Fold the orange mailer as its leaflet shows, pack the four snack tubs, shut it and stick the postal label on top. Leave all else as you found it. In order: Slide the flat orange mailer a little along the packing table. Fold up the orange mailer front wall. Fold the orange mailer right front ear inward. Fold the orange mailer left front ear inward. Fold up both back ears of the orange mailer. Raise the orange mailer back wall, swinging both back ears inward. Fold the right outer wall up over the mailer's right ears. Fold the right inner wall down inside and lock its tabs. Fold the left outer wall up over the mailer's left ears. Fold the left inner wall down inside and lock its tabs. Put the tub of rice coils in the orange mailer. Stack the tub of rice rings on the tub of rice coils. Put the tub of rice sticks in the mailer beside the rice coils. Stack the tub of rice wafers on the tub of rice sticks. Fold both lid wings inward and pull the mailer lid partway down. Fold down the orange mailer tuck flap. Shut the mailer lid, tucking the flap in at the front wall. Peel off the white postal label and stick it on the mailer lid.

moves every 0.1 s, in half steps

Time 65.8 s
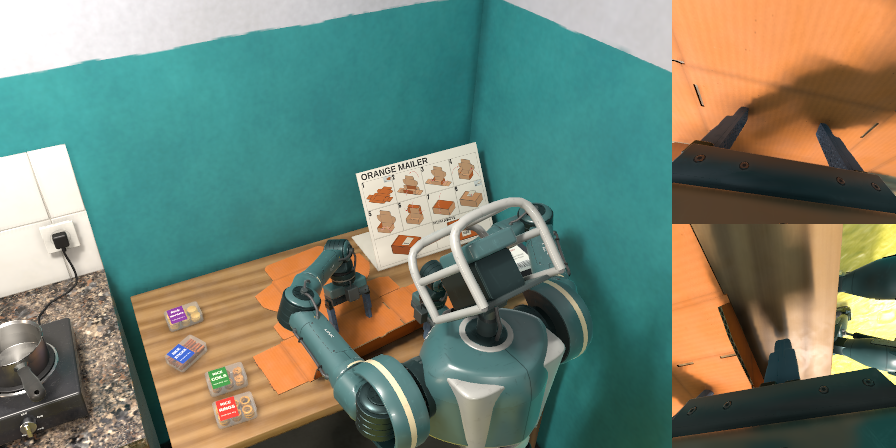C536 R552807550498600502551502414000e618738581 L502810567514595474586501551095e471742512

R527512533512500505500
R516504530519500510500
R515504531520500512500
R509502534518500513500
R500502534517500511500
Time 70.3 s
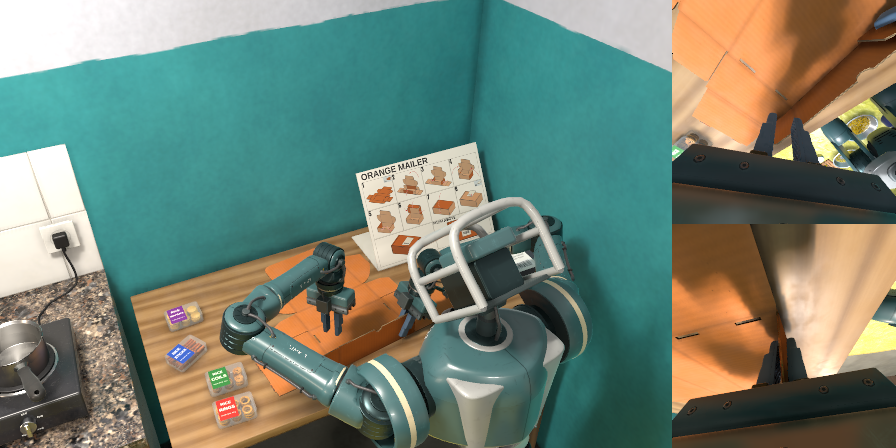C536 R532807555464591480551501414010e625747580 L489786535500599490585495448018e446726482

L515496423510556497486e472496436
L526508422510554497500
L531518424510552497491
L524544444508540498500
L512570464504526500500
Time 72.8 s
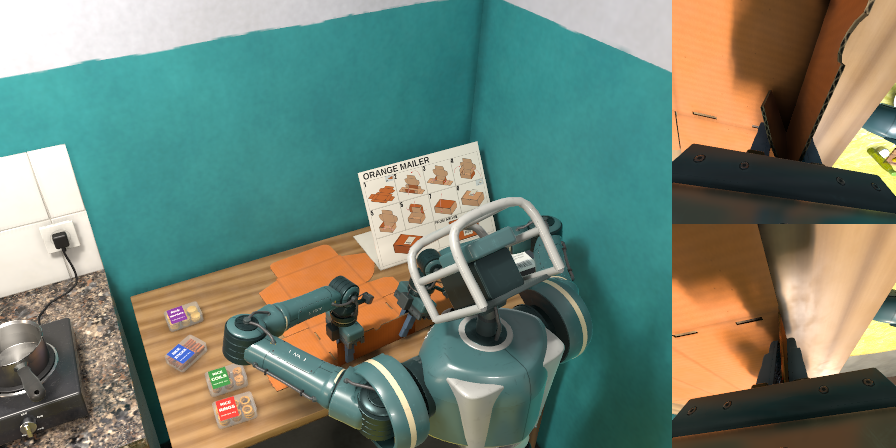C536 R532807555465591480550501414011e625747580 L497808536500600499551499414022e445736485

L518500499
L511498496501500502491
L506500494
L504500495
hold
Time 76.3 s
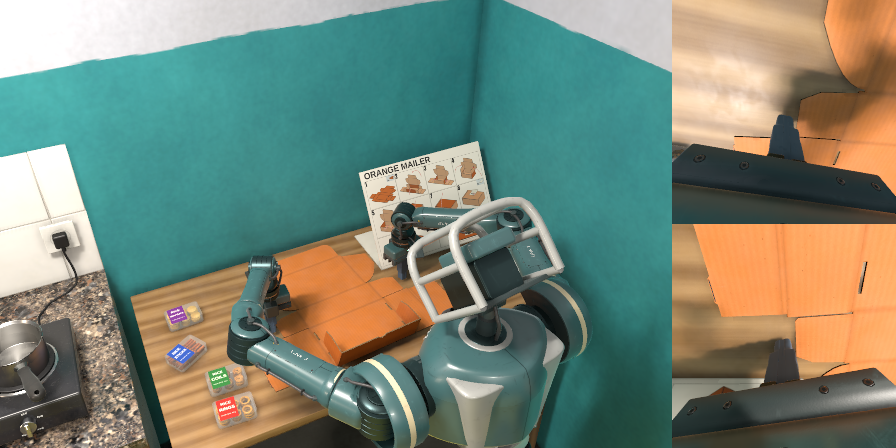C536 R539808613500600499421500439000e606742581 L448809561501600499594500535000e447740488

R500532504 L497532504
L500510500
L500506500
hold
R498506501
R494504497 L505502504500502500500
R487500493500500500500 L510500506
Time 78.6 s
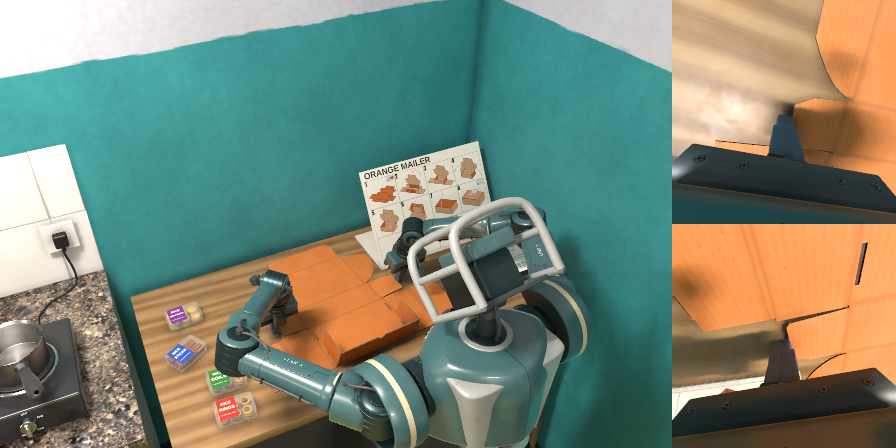C536 R536810612485596521413497451000e615740581 L450811563491597524589497546000e442739478

R491496491493512520500 L509498504514488483500
R492498493491512521500 L509498504513488482500
R492498493489510522500 L509496504513490482500
R491496491485506527500 L511496503516494475500
R491494491482500530500 L512496505517500468500
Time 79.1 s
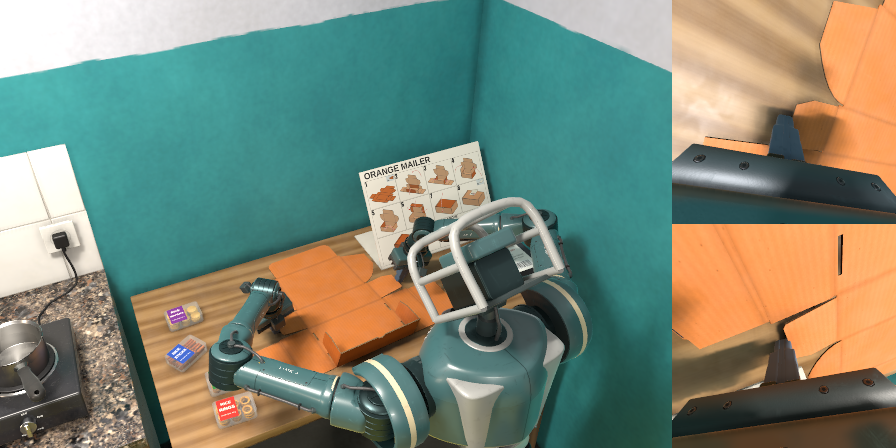C536 R536809612469594516411477462000e623743581 L451810563503594535581477554000e439742471

R491488491477494529500 L510488506513506466500
R489482492474486523500 L510482506509514466500
R485478493472480520500 L515478507502520467500
R481476490474476514500 L519476510497524470500
R477476487473478505500 L526476513490522474500
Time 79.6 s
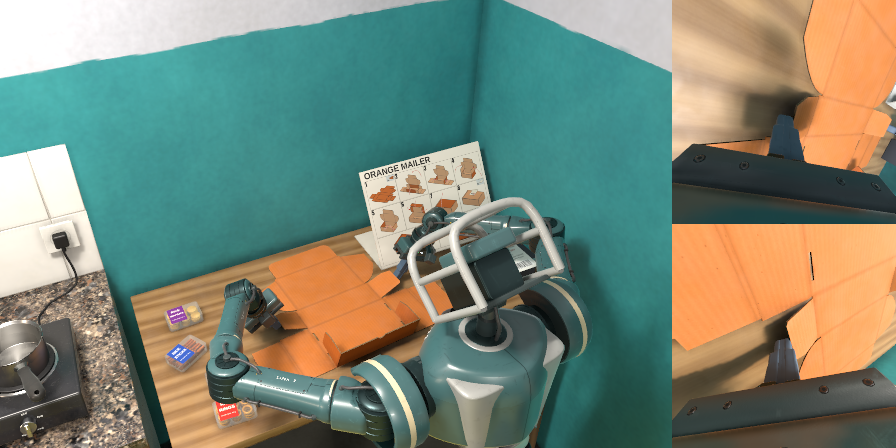C536 R534805611451587490422452460000e626749580 L452805564535587535576452543000e438747470

R473476483475484500500 L529478516488518477500
R469476481483490498500 L533476518491510487500
R466476480493494499500 L536476519494506494500
R462478477 L539478522
R458486477 L542486523
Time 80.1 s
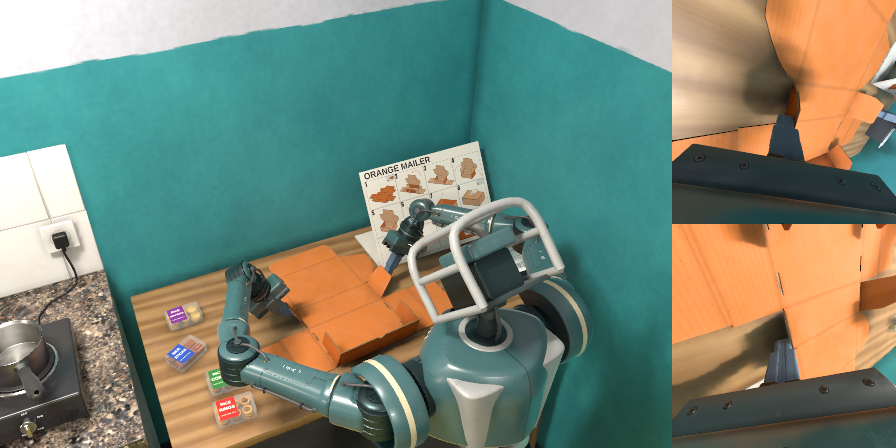C536 R525798606453585475426447459000e616748581 L461799569547585525575447540000e442747480

R454494475 L546494525
R452502474 L548504526
R454514475501500497500 L547514527499500503500
R457522476 L544522526497500504500
R462530480503500496500 L538530523497500504500
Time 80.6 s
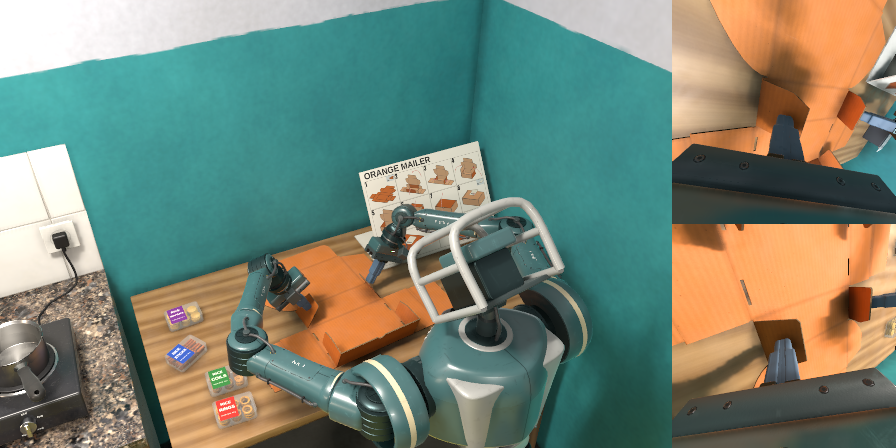C536 R513800599454585475425448459000e606748581 L474801575545586524576449541000e446747487

R468534483503500496500 L530532518499500503500
R476528486 L523530513
R484522491 L516524509
R491516496 L510516506
R496510497 L504510503
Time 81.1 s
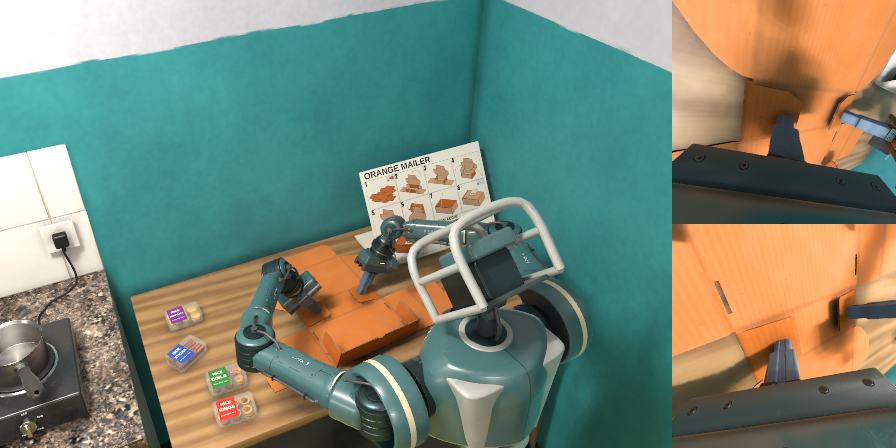C536 R507807596456587476424450459000e600751581 L479808579544586524576450541000e449750491

R499506498
hold
hold
R500500500
R500498500501500497510 L500498500497500504510
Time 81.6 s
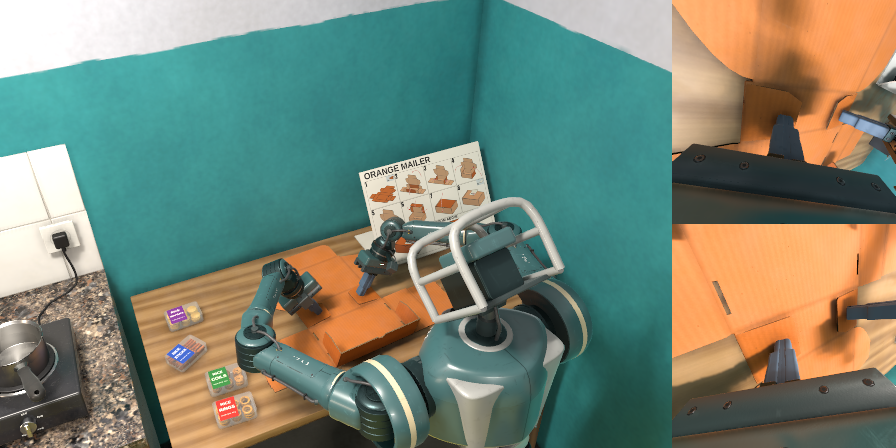C536 R507808596456587476424450459000e600751581 L480808579544586524576450541000e449750491

R505486502508500486506e488470500 L492488498492500514506
R515472507515500473510e478448498 L481472494486498524512e513452520
R529456516517500468500 L467454486482498530500
R543446524517500468518 L456444478482500533518
R552444529518500470500 L450446471483500532500
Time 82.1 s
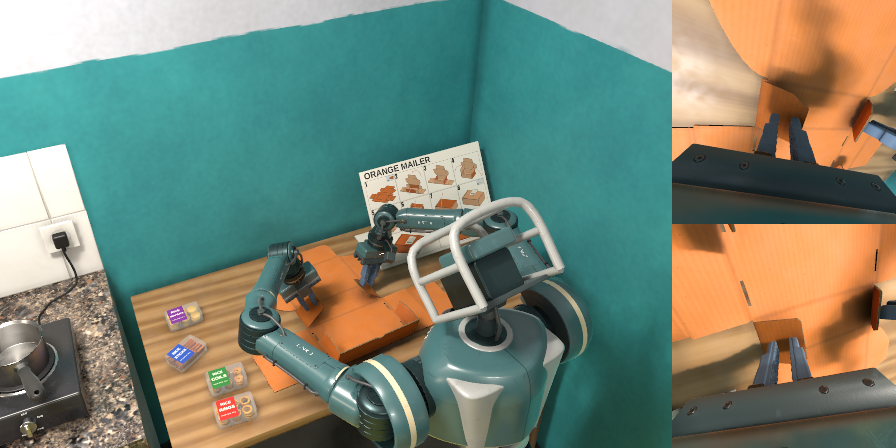C536 R513799599476596487415473454021e596740580 L473800576524596513585473546020e452738495

R548448529516500471517 L451448472483500527517
R520460521510500467500 L472460490477502524500
R495478512504500466500 L495478512473502522500
R489508504496498475500 L505508513478502510500
R494534501490498485496 L503534505483500498496
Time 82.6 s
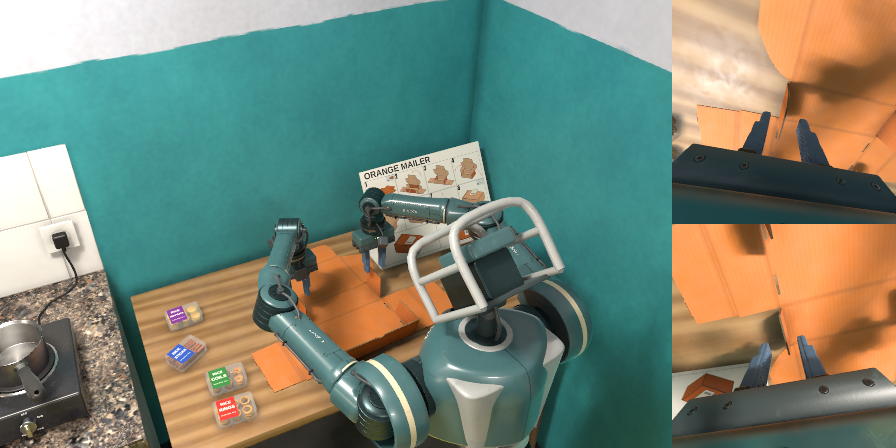C536 R517791604503600493412500452038e584733576 L466792574504600494588500547037e461732503

R499546498486500492500 L502546499485500493500
R501544497488500495496 L502544499487500493496
R501528497494500497500 L502528499493500495496
hold
hold
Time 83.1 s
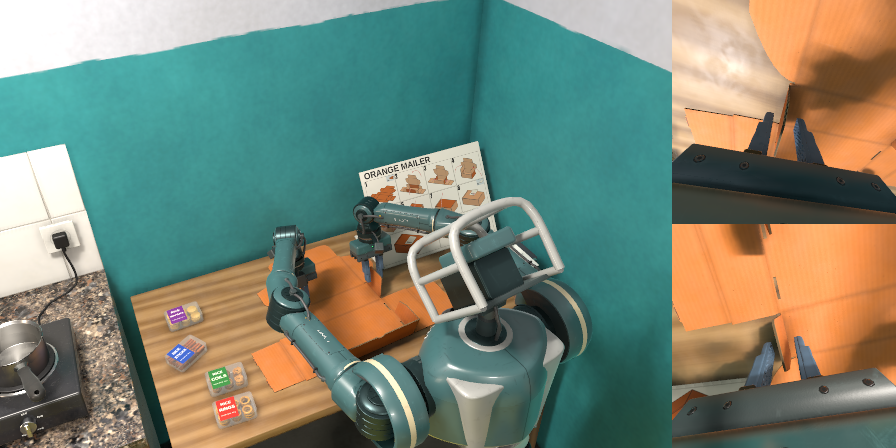C536 R517799603508598485412500452030e578739574 L467801574509598484588500548029e466739508

R501500502500500500496 L500500500501500502496
hold
R500500500500500500496 L500500500500500500496
hold
R498500501500500500496 L500500500500500500496
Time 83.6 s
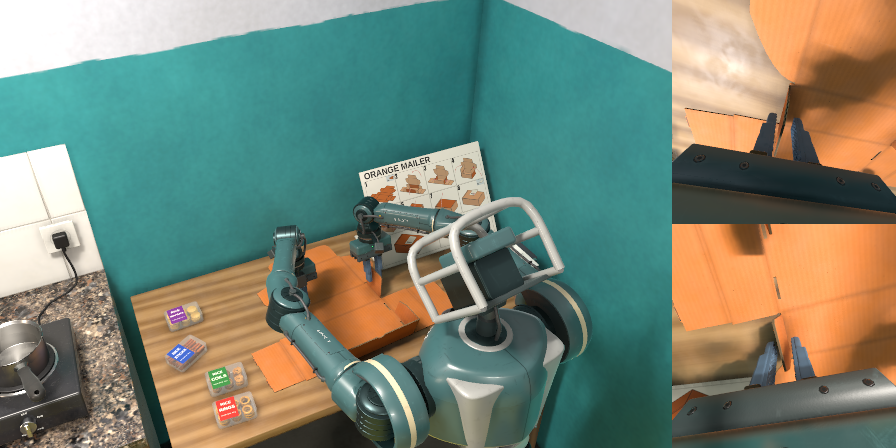C536 R517799603508598485412500452022e578739574 L467800574508598484588500548021e466739508

hold
R499500498500500500496 L500500500500500500496
hold
R501500502500500500496 L500500500500500500496
hold
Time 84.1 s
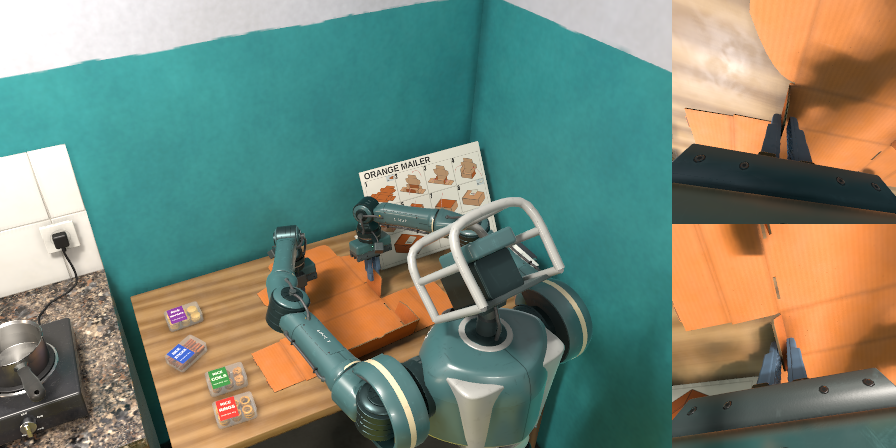C536 R517799603508598485412500452010e578739574 L467800574508598484588500548010e466738508

R500500500500500500497 L500500500500500500497
hold
R500500500500500500497 L500500500500500500497
hold
R502500499503500501500 L500500500503500501500
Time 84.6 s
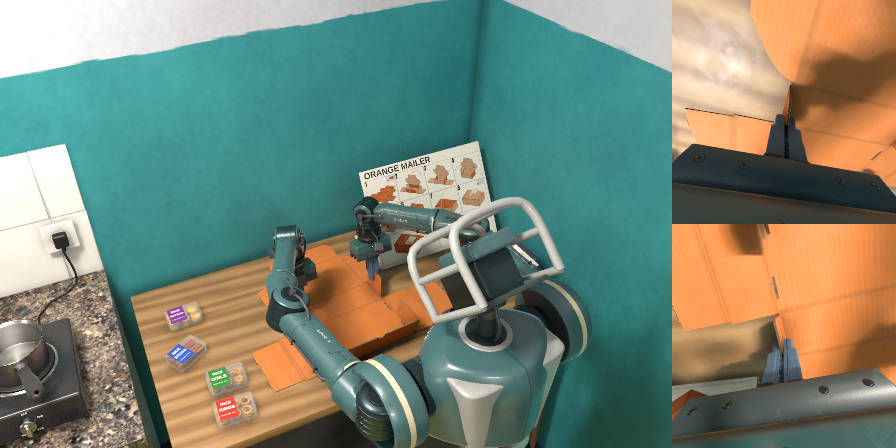C536 R517800603508598485412500452003e578740574 L467800574508598485588500548002e466739508

R503496496513500507505 L500496496511500508505
R505492493523500513500 L502492492521500514500
R508490489529500516500 L503492489528500519500
R508492486532500517500 L504492486531500519500
R510492485533500518500 L505492484533500518500
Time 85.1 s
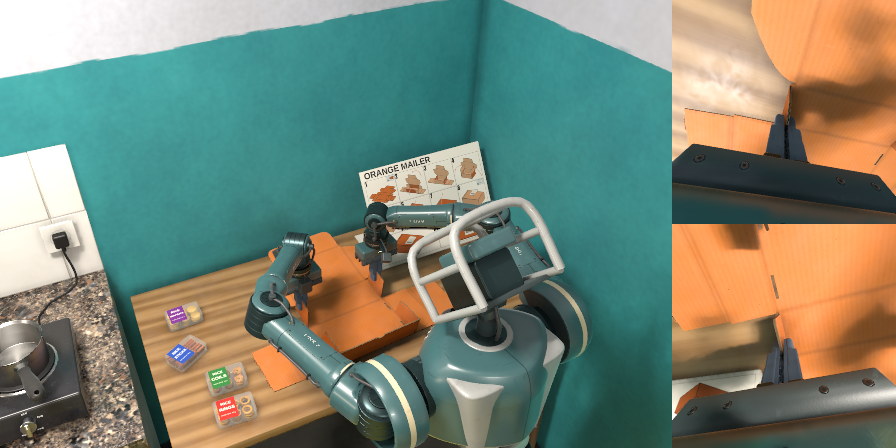C536 R519798601497600505412500453003e592733578 L468799572497600505588500547002e455732497

R510492485533500518500 L505494484533498518500
R509494484532500517500 L505494484531498519500
R509496484534500516500e536470499 L507496483532498521500
R511496483534500516500 L507498483532498521500
R511498483532500517500 L507500483531500519500
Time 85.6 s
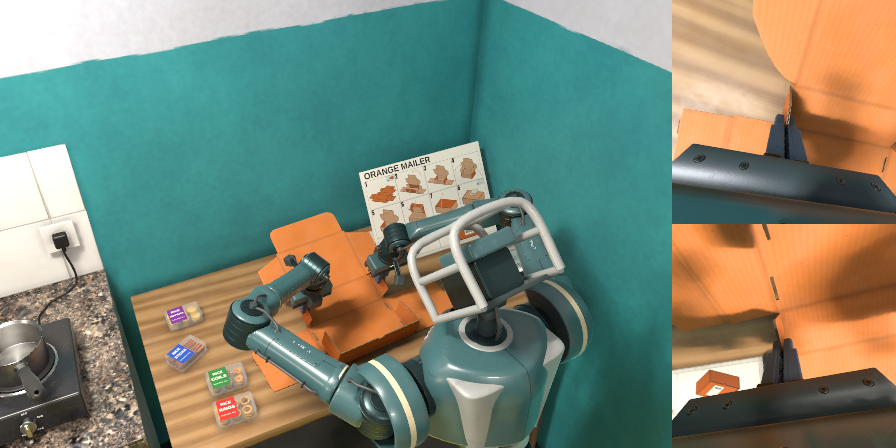C536 R521796596481591536412500453003e604726579 L471797567481592535588500548002e447726484

R511502483532500517500 L505502484531500519500
R511504483531500515500 L504504482528498519500e492496481
R510508481526500513500 L506510481525498516500
R512512480519500510500 L509514479518498513500
R513518477503500501500 L510520476502498504500
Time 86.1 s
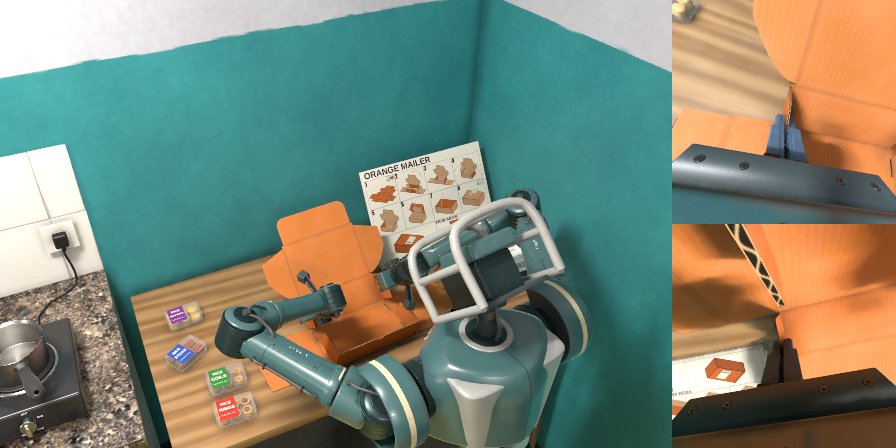C536 R524795591468574559412499452003e608726579 L473796563469574559588500547002e444726479

R516524475485500490500 L512526473485500493500
R517532473475500484505e497496499 L513534470473500485505
R517536473469500481500 L515538469469498481500
R516540475468500479500 L514538472467498482500
R515540478469500481500 L514540476468500483500e508498514
